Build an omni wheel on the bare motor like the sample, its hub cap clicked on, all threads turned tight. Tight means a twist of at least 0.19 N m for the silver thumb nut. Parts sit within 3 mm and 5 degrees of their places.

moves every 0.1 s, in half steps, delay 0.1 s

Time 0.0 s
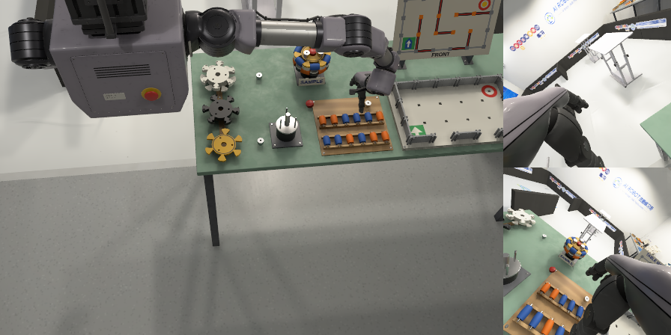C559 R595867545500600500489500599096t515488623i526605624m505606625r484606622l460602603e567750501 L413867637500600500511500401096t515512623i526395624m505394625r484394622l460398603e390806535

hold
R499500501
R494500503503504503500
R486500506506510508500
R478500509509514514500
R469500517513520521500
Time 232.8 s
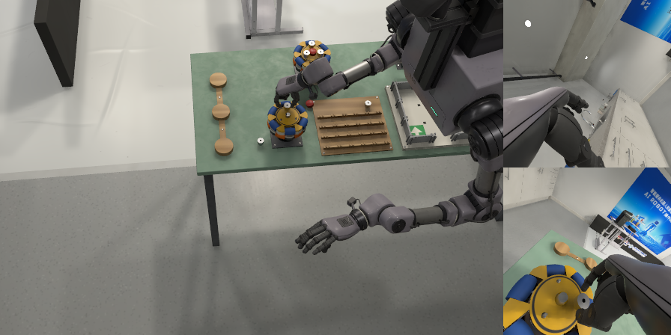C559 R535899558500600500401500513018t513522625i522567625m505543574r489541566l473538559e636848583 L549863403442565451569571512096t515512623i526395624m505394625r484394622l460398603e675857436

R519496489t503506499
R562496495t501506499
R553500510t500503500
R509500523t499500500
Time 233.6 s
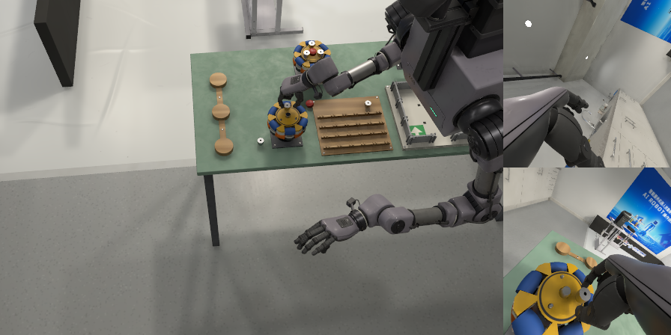C559 R539899560500600499401500514017t516526624i523572627m505543574r489541566l473538559e640844587 L548863403442565451569571512096t515512623i526395624m505394625r484394622l460398603e675857436

R516502507i500494498
R515502505i499492498
R515502505i499490498
R510502505i499489498
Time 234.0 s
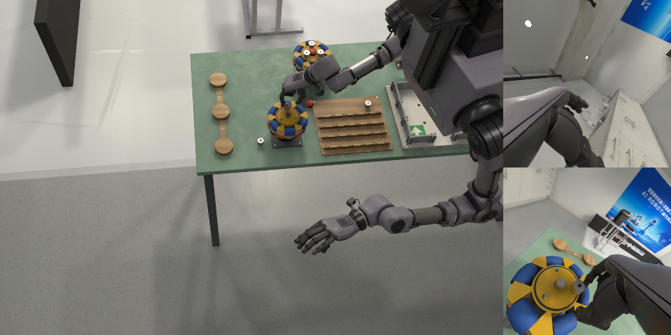C559 R541899563500600500401500515018t515525624i523574626m505543574r489541566l473538559e641842591 L548863403442565451569571512096t515512623i526395624m505394625r484394622l460398603e675857436

R489502505i499489498
R465502500i499490498
R464500482
R482498467i500499500
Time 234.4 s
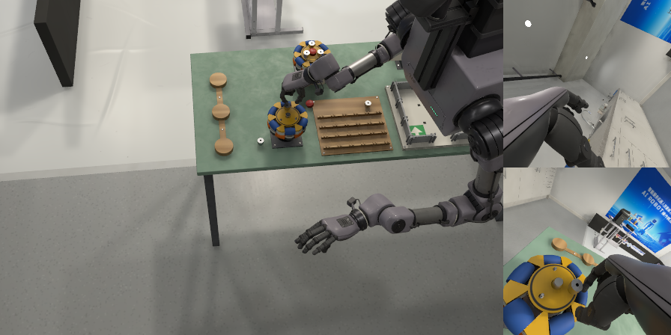C559 R539899564500600500401500515013t515525624i522563624m505543574r489541566l473538559e639842592 L549863403442565451569571512096t515512623i526395624m505394625r484394622l460398603e675857436

R497500472i500503501
Ri500502501
Ri500502501
R501500502i500502501
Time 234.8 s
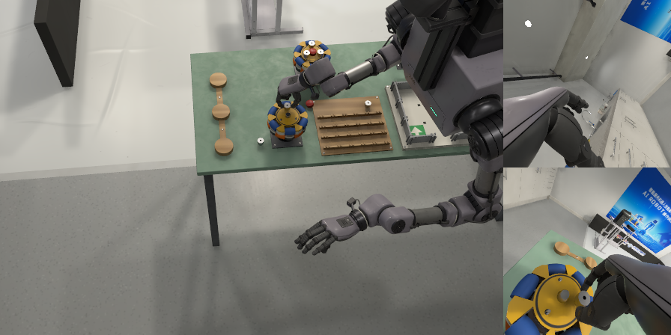C559 R537899559500600500401500515014t515525624i522565625m505543574r489541566l473538559e638847584 L549863403442565451569571512096t515512623i526395624m505394625r484394622l460398603e675857436

R500500500500496500500i500502500
R500500500500476500500
R498500501500452500500
R499500503500440500500
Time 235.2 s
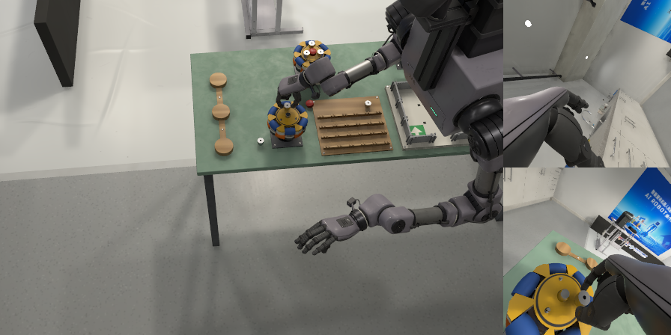C559 R537899559500600500400500508015t515525624i522567625m505543574r489541566l473538559e637845587 L549863403442565451569571512096t515512623i526395624m505394625r484394622l460398603e675857436

R498498501498438501500
R499498498498440501500
R497498499500440500500
R497500499500450500500
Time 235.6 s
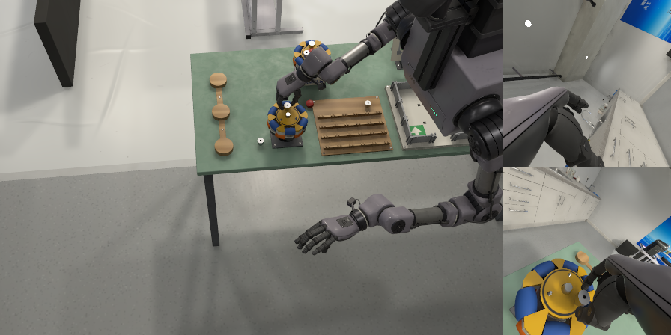C559 R537899559500600500406500465015t515525624i522567625m505543574r489541566l473538559e631834604 L549863403442565451569571512096t515512623i526395624m505394625r484394622l460398603e675857436

R498500501497462499500
R500500500497478499500
hold
hold
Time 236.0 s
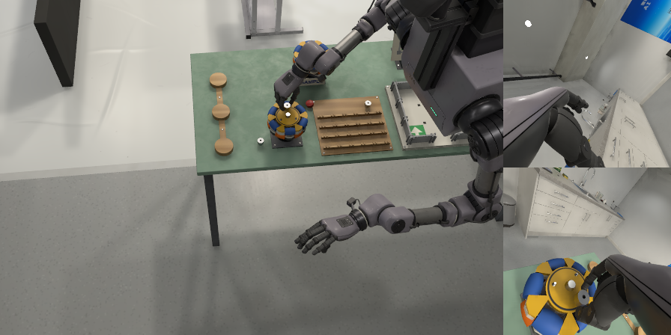C559 R536899559500600500419500441015t515525624i522567625m505543574r489541566l473538559e623827612 L548863403442565451569571512096t515512623i526395624m505394625r484394622l460398603e675857436

hold
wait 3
Rt500503500i500497500
Rt500505500i499496500
hold
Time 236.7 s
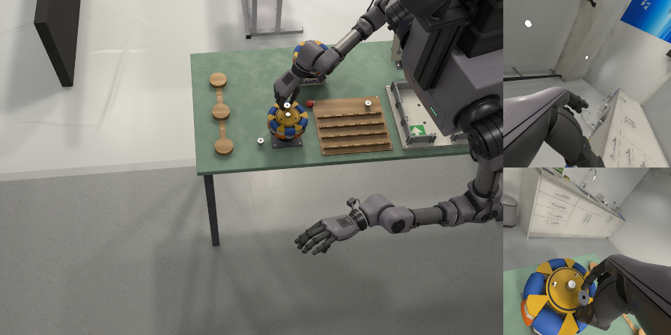C559 R536899559500600499420500440014t515526624i522567625m505543574r489541566l473538559e623826613 L549863403442565451569571512096t515512623i526395624m505394625r484394622l460398603e675857436

Rt500502500
Rt501512497i499489496m500500499r500500499l500500499
Rt503524491i498477490m500500497r500500497l500500498
Rt504534485i497468484l500500497
Rt505532486m500500497r500500497
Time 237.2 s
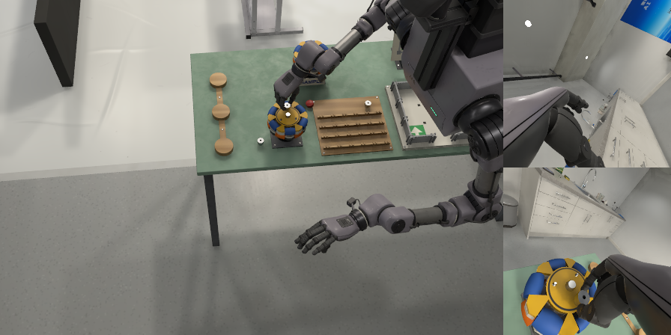C559 R536899559500600499420500440008t514531624i522563625m505544572r489541564l473538558e623826613 L549863403442565451569571512096t515512623i526395624m505394625r484394622l460398603e675857436

R500498500500508500500t506532486m500500497r500500497l500500498
R498498501500524500500m500500497l500500498
R500500500502534499500t508531486m500500497r500500497l500500498
R501498502502538499500m500500497r500501497l500500498
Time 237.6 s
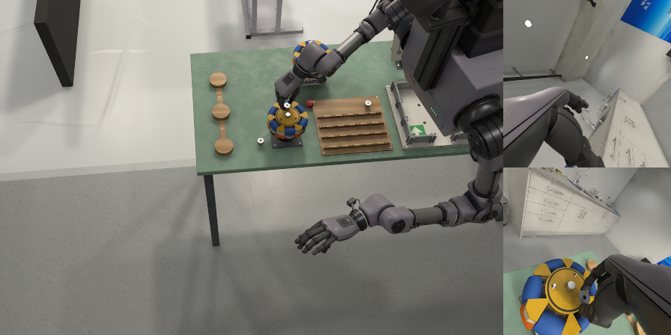C559 R536899559500600499414500450006t511532623i522562625m505544568r489541561l473538555e625828611 L549863403442565451569571512096t515512623i526395624m505394625r484394622l460398603e675857436

R499498503501536502500
R499500503501532502500i497469484m500500497r500501497l500501498
R501500502500528500500
R498500501500526500500
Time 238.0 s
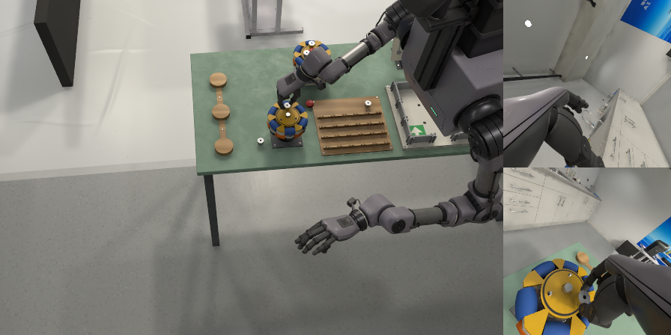C559 R537899559500600500404500472006t512532623i522562625m505544565r488542557l473538553e632835603 L549863403442565451569571512096t515512623i526395624m505394625r484394622l460398603e675857436

R500500500500526500500t509531486m500501498r500501499l500501499
R501498502502526499500
R501498502502526499500
R501500502500526500500
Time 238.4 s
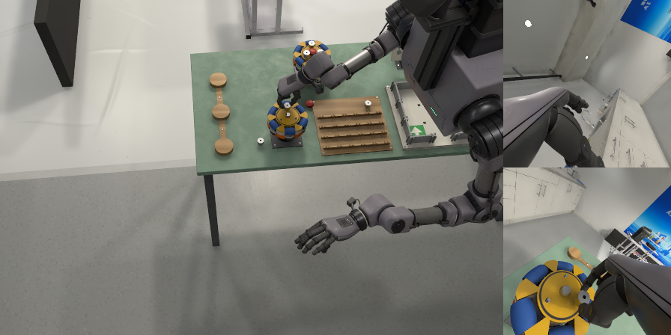C559 R537899559500600500400500490007t512532623i522562625m505545563r488543556l472539552e635840596 L549863403442565451569571512096t515512623i526395624m505394625r484394622l460398603e675857436

R501500502500526500500t509531486l500501499
R500500500500526500500
R500500500502526499500
R500498500502526499500
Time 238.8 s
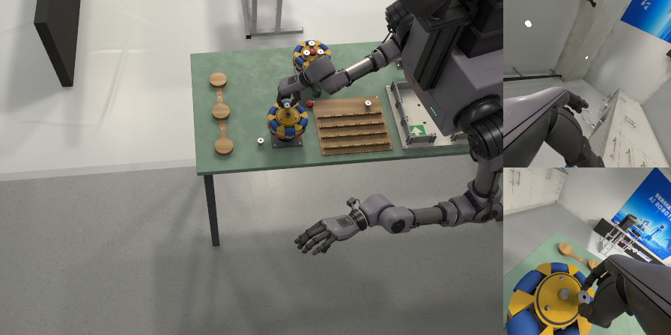C559 R537899559500600499400500509007t513532623i522562625m505545563r488543556l472540551e637845588 L549863403442565451569571512096t515512623i526395624m505394625r484394622l460398603e675857436

R500498500500526500500
R501500502500526500500
R500500500500526500500
R500500500502526499500
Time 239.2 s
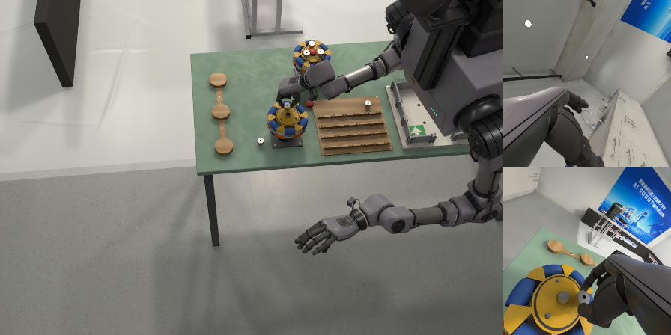C559 R537899559500600499404500528007t513532624i522562625m505545563r488543556l472540551e638849580 L549863403442565451569571512096t515512623i526395624m505394625r484394622l460398603e675857436

R500498500500526500500
R500498500500526500500
R501500502500526500500
R500500500502526499500
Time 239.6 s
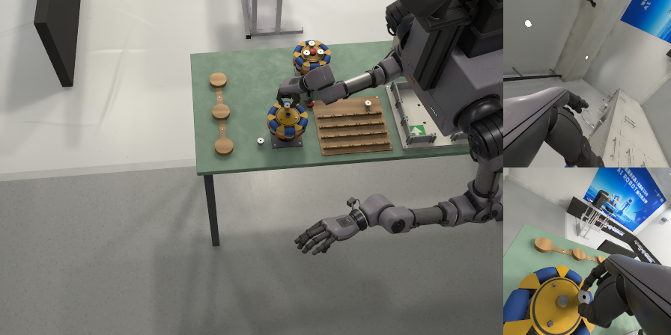C559 R537899559500600499411500545007t513532624i522562625m505545563r488543556l472540551e638852572 L549863403442565451569571512096t515512623i526395624m505394625r484394622l460398603e675857436

R500500500502526499500t510532486
R500498500500526500500
R501498502500526500500
R500500500500526500500
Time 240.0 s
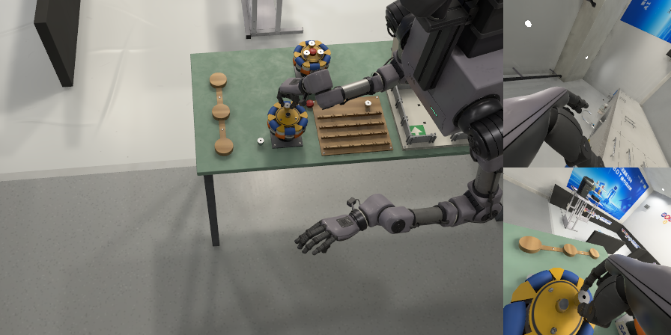C559 R537899559500600499421500561007t514531624i522562625m505545563r488543556l472540551e637854566 L549863403442565451569571512096t515512623i526395624m505394625r484394622l460398603e675857436

R500500500500526500500
R500498500500528500500
R500498500502528499500
R500500500502526499500
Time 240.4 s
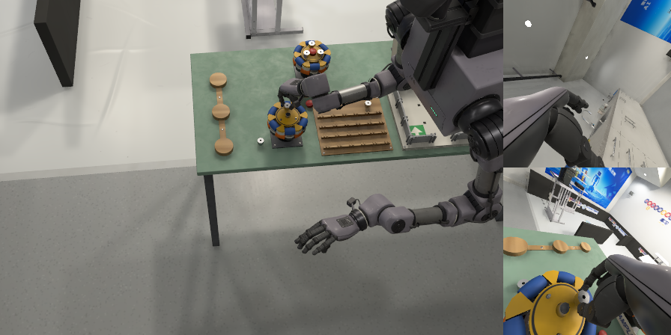C559 R537899559500600499434500575007t514531624i522562625m505545563r488543556l472540551e634856560 L549863403442565451569571512096t515512623i526395624m505394625r484394622l460398603e675857436

R500500500500526500500
R500500500500526500500
R500498500500528500500
R500498500500528500500
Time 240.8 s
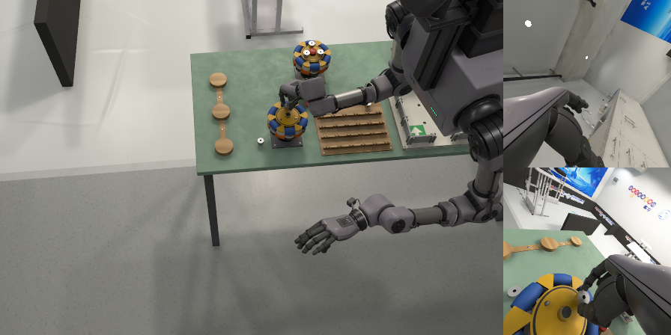C559 R537899559500600500449500586007t514531624i522562625m505545563r488543556l472540551e631857555 L549863403442565451569571512096t515512623i526395624m505394625r484394622l460398603e675857436

R500500500500528500500
R500500500502526499500
R500498500502526499500
R500498500500528500500
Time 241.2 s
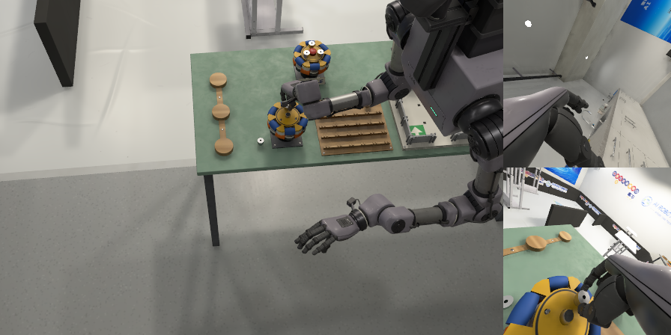C559 R537899559500600500466500594007t513531624i522562625m505545563r488543556l472540551e627859552 L549863403442565451569571512096t515512623i526395624m505394625r484394622l460398603e675857436

R500500500500524500500
R500500500500516500500
R501498502500510500500
R501498502500510500500t512532485
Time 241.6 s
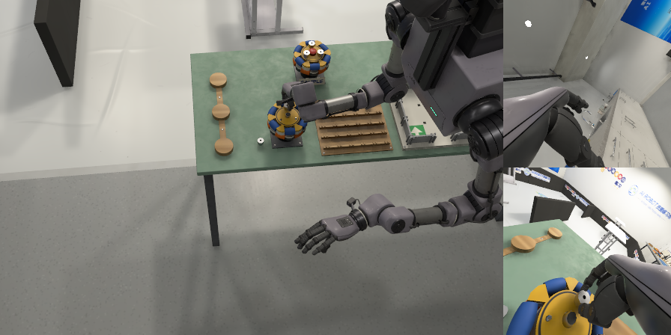C559 R537899559499600500479500598007t512532623i522562625m505545563r488543556l472540551e623859550 L548863403442565451569571512096t515512623i526395624m505394625r484394622l460398603e675857436

R501500502500510500500
R501498502501510497500
R501498502501510497500
R500500500500510500500
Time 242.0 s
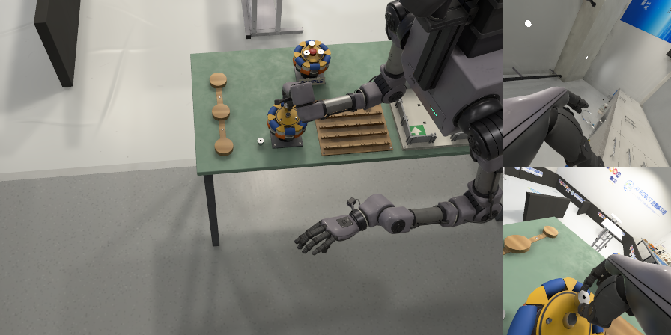C559 R537899559500600500486500599007t513531624i522562625m505545563r488543556l472540551e621859549 L549863403442565451569571512096t515512623i526395624m505394625r484394622l460398603e675857436

R500500500500510500500
R500498500500510500500
R501498502500510500500
R501498502500510500500
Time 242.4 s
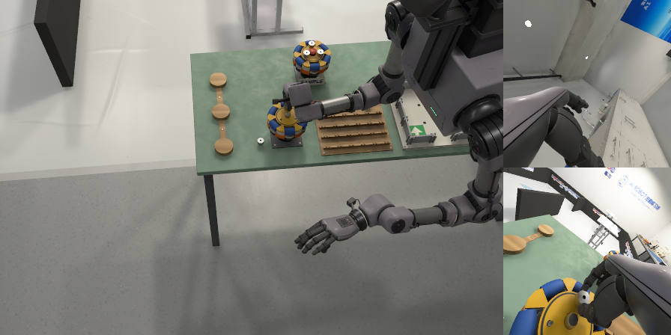C559 R537899559500600500492500600007t513531624i522562625m505545563r488543556l472540551e620860549 L549863403442565451569571512096t515512623i526395624m505394625r484394622l460398603e675857436

R500498500500514500500
R500500500500522500500t513533485
R500498500500520500500
R497498499500512500500
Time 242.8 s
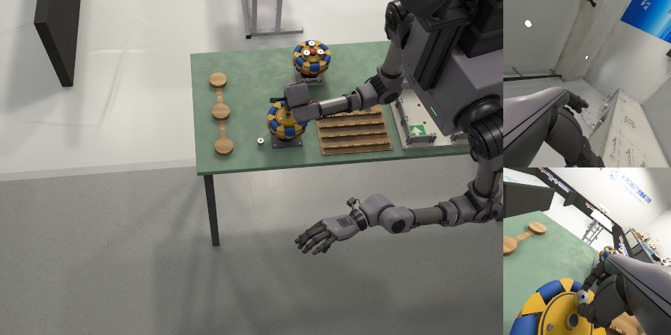C559 R538899559500600500503500600007t514531624i522562625m505545563r488543556l472540551e618860548 L549863403442565451569571512096t515512623i526395624m505394625r484394622l460398603e675857436

hold
hold
R497500499
hold
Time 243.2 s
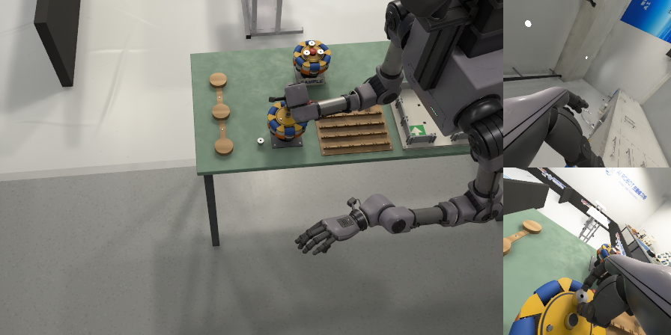C559 R539899559501600500506500600007t515531624i522561625m505545563r488543556l472540551e616860548 L549863403442565451569571512096t515512623i526395624m505394625r484394622l460398603e675857436

R496498500500500500500
R496498500
Rt508528489i498473488
Rt503512496i499488496
Rt499500500i500501500
Rt500499500
Ri500501500
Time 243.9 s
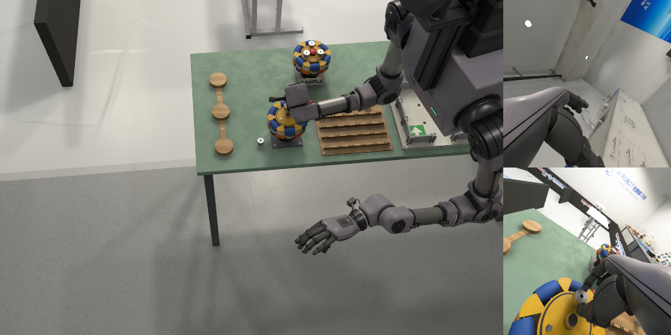C559 R539899559501600500506500600008t515530624i522562625m505545563r488543556l472540551e617860548 L549863403442565451569571512096t515512623i526395624m505394625r484394622l460398603e675857436

Rt502500500
Rt502499500i500502500
Rt502497500i500504500
Rt501497499
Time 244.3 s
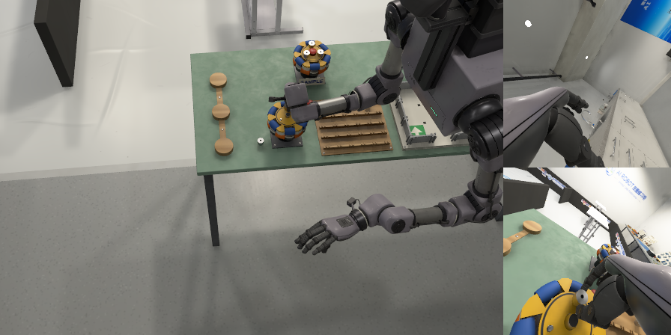C559 R538899559501600500506500600012t515528624i522565625m505545563r488543556l472540551e616860548 L549863403442565451569571512096t515512623i526395624m505394625r484394622l460398603e675857436

Ri500502500
Rt500498500m500499503r500499502l500499502
Rt499498501m500499506r500499505l501498505
R497500499498498501500t499499501m500500507r500499505l501498506
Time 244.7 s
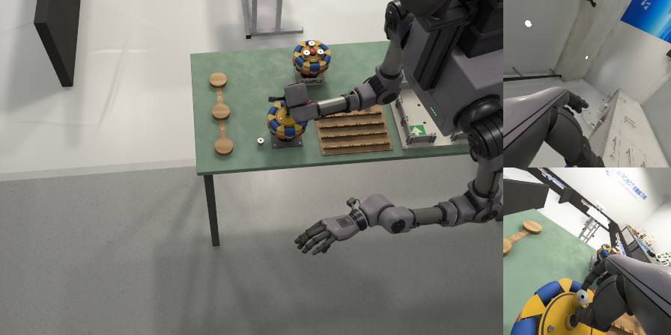C559 R538899559501600500506500600016t516525624i522567625m505544564r488542557l472540552e616860548 L549863403442565451569571512096t515512623i526395624m505394625r484394622l460398603e675857436

R497500499499476503500i500501500m500500506r500499505l500498505
R498500501501448502500m500500506r500499505l500499504
R501502502500430500500r500499505
R499500503500426500500
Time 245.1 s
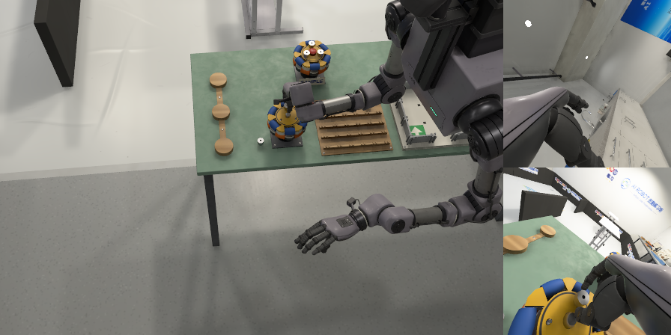C559 R538899559500600500482500598017t515524624i522568625m505544572r489541564l473537558e621859549 L549863403442565451569571512096t515512623i526395624m505394625r484394622l460398603e675857436

R499500503500426500500
R501500502500426500500
R498500501498424501500l500500501
R498500501499426503500
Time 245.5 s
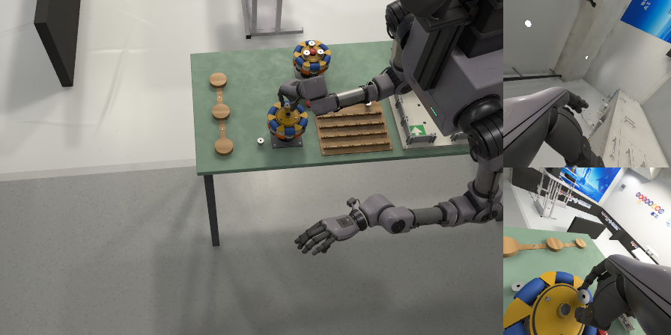C559 R538899559501600500434500575017t515524624i522568625m505544574r489540566l473537559e632857557 L549863403442565451569571512096t515512623i526395624m505394625r484394622l460398603e675857436

R498500501499426503500
R498500501498426501500
R498498501498428501500
R498498501498434501500
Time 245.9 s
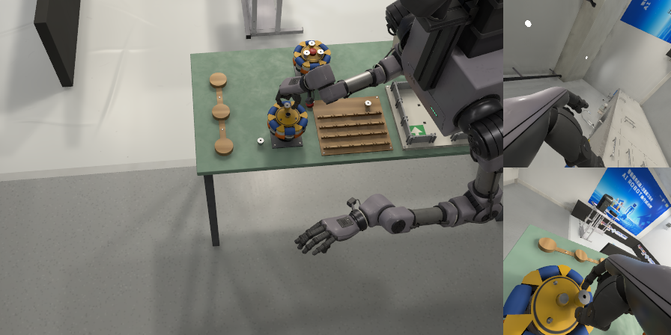C559 R537899559500600500405500532017t515524624i522568625m505544574r489540566l473537560e638851574 L549863403442565451569571512096t515512623i526395624m505394625r484394622l460398603e675857436

R500500500498454501500
hold
hold
hold
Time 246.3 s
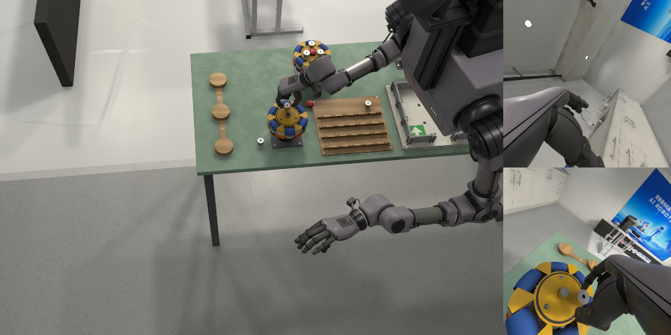C559 R537899560500600500400500506017t515524624i522568625m505544574r489540566l473537560e638845588 L549863403442565451569571512096t515512623i526395624m505394625r484394622l460398603e675857436

hold
hold
hold
R497498499500498500500
Rt500502500
